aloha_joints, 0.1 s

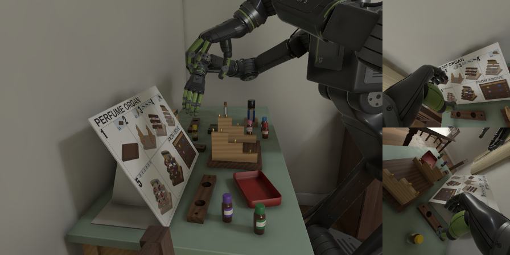R joints 54 39 -48 90 84 -69 -54, 539 -140 929, 25 3 -97, 8 99 6, 57, tips 15 11 125, 21 82 125, 4 82 125, -13 82 122, -28 84 109. L joints 84 51 -64 120 52 -87 67, 521 180 1113, 23 -8 -97, -97 -7 -23, 62, tips 15 -8 124, 21 -85 125, 4 -86 125, -12 -86 122, -27 -86 110. Torso joints 430. Base. Camera 594 846 1185, -4 -95 -31, -100 5 -4
[1.461, 0.881, -1.114, 2.086, 0.899, -1.518, 1.176, 0.65, 0.015, -0.008, 0.124, 0.021, -0.085, 0.125, 0.004, -0.086, 0.125, -0.012, -0.086, 0.122, -0.027, -0.086, 0.110, 0.936, 0.677, -0.830, 1.568, 1.459, -1.210, -0.945, 0.59, 0.015, 0.011, 0.125, 0.021, 0.082, 0.125, 0.004, 0.082, 0.125, -0.013, 0.082, 0.122, -0.028, 0.084, 0.109, 0.430, 0.000, 0.000, 0.000]

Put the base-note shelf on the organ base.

[1.423, 0.847, -1.150, 1.978, 0.884, -1.554, 1.194, 0.62, 0.015, -0.010, 0.125, 0.021, -0.084, 0.125, 0.004, -0.085, 0.125, -0.012, -0.083, 0.122, -0.028, -0.085, 0.109, 0.959, 0.556, -0.866, 1.347, 1.432, -1.202, -0.931, 0.59, 0.015, 0.011, 0.125, 0.021, 0.082, 0.125, 0.004, 0.082, 0.125, -0.013, 0.082, 0.122, -0.027, 0.084, 0.110, 0.430, 0.000, 0.000, 0.000]
